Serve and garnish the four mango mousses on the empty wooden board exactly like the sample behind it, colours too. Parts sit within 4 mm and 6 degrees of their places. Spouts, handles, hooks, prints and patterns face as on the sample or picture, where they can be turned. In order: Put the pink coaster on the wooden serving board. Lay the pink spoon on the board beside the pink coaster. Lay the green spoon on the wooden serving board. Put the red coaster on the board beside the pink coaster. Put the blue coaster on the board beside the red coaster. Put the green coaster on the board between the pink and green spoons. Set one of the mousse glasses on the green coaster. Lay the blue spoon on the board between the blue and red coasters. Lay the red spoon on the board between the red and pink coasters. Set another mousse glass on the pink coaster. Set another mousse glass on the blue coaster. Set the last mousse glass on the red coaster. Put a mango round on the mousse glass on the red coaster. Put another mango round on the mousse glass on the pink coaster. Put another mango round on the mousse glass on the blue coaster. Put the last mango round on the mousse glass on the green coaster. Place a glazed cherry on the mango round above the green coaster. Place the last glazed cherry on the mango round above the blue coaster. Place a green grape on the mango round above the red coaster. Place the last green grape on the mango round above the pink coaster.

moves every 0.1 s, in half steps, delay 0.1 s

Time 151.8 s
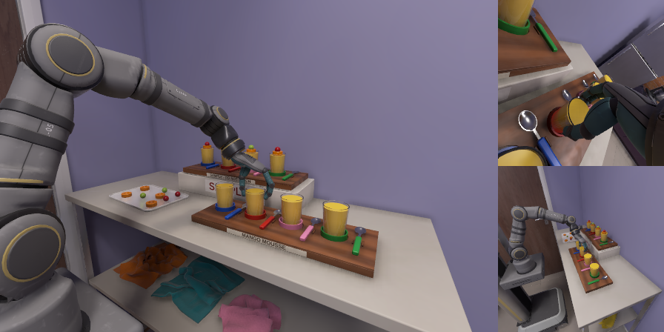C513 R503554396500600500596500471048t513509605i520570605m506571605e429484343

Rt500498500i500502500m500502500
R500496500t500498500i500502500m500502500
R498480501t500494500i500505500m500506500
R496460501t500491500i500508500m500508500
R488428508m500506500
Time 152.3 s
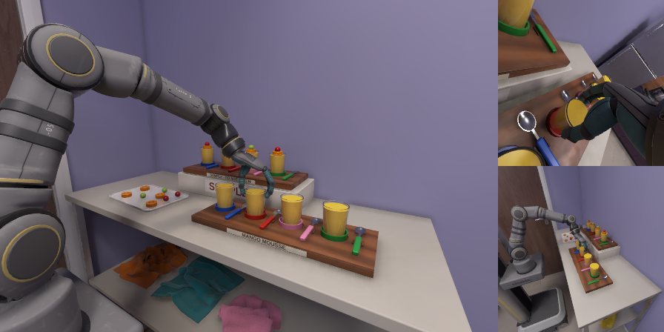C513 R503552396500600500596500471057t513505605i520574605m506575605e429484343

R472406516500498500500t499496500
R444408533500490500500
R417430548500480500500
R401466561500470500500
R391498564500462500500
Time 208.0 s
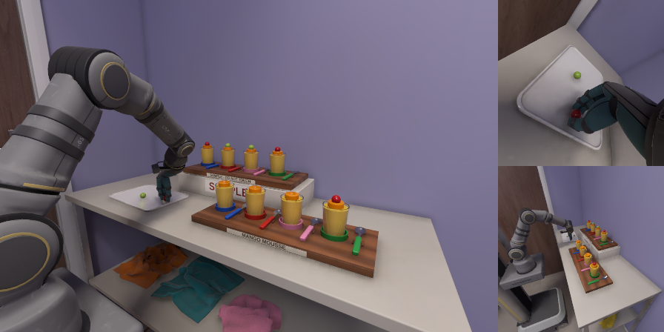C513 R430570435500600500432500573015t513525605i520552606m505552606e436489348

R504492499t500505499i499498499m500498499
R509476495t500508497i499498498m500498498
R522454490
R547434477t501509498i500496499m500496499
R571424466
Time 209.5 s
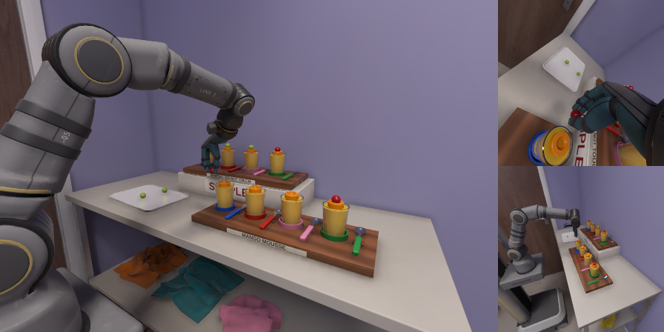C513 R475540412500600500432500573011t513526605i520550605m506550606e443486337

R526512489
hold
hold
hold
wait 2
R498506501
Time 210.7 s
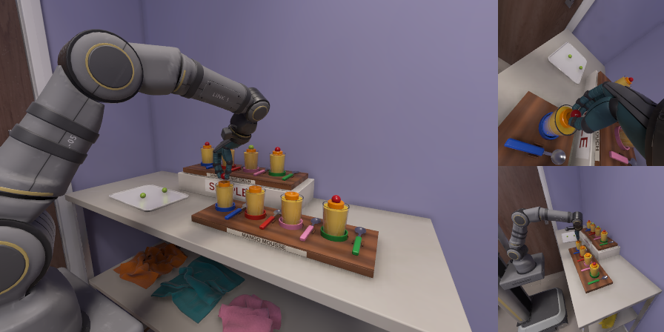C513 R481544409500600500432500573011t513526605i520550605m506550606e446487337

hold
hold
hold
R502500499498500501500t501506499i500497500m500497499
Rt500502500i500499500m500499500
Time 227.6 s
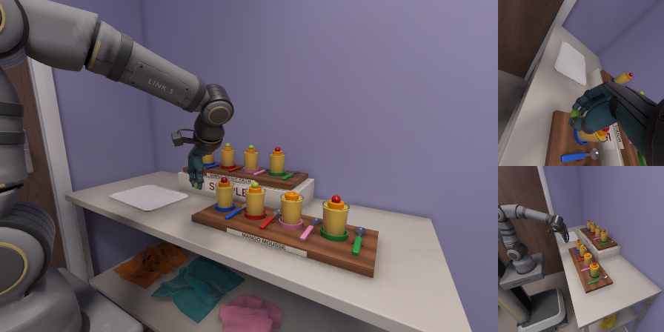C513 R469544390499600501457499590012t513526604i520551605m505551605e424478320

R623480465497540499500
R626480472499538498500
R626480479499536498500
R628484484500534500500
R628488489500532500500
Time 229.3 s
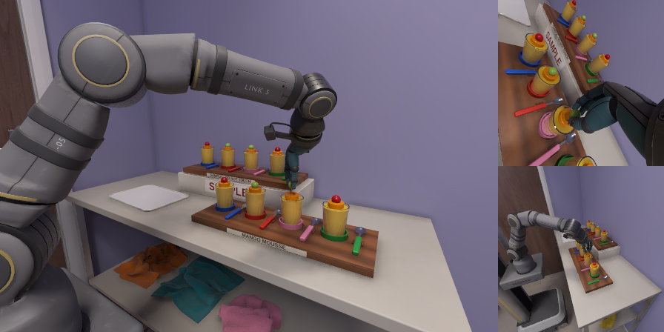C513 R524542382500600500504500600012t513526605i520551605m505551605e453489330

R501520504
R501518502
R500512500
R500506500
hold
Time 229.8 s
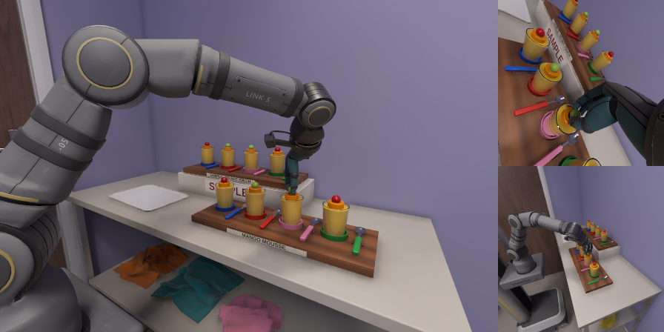C513 R525546383500600500504500600012t513526605i520551605m505551605e454489331

hold
Rt500504499i499498499m500499500
Rt500501500i500499500
Rt500499500i500501500m500501500
Rt500499500i500501500m500501500
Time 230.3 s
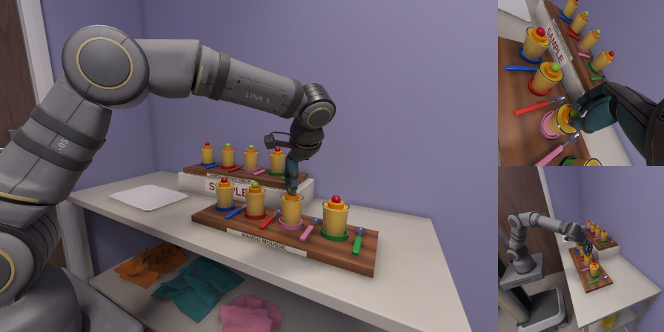C513 R525546383500600500504500600013t513525605i520552605m505551605e454489331

Rt500498500i500502500m500502500
R500498500t500498500i500503500m500503500
R500490500t500494500i500506500m500506500
R497478499t500490500i500511500m500511500
R489452493t500485500i500515500m500516500
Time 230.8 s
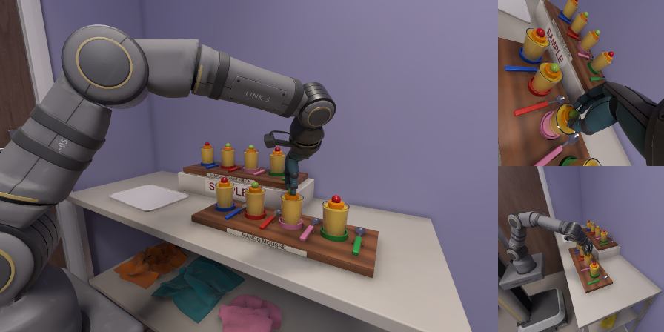C513 R525545383500600500504500600022t513521605i520556605m505556605e454489331

R478426486t500483500i500518500m500518500
R462410475t500481500i500519500m500519500
R451408469t500482499i500519499m500519500
R453426470t500485498m500516500
R465448479
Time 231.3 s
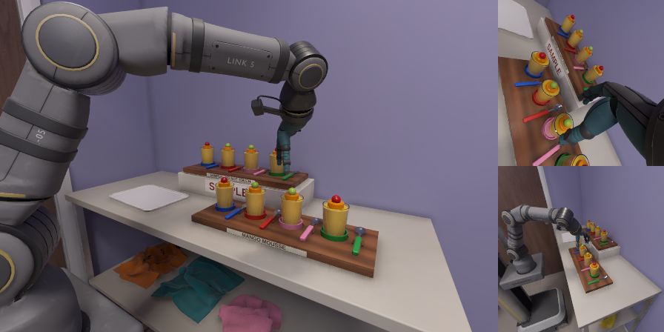C513 R517528378500600500504500600074t513496605i520583605m505583606e447485327

R481474490i500504499
hold
hold
hold
hold
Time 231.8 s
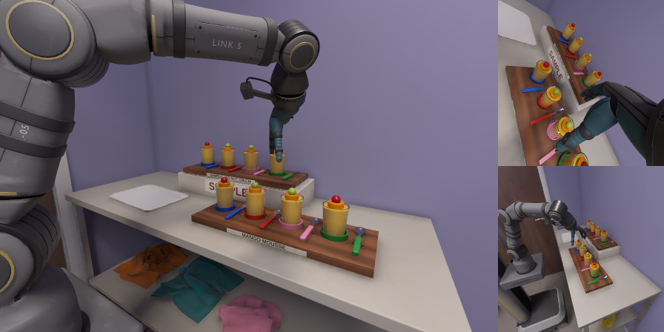C513 R514524376500600500504500600080t513490603i520589604m506590605e442482325

hold
hold
hold
hold
hold
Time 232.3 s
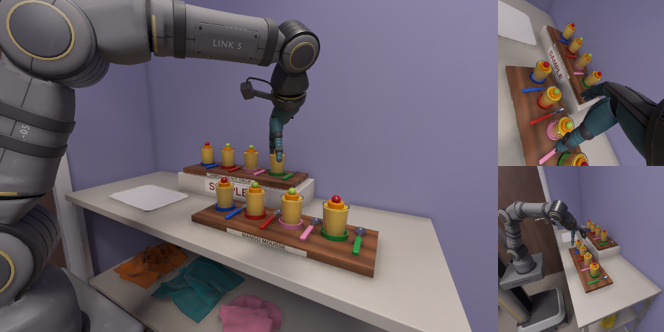C513 R514524376500600500504500600080t513490603i520589604m506590605e442483325

hold
hold
hold
hold
hold
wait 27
done
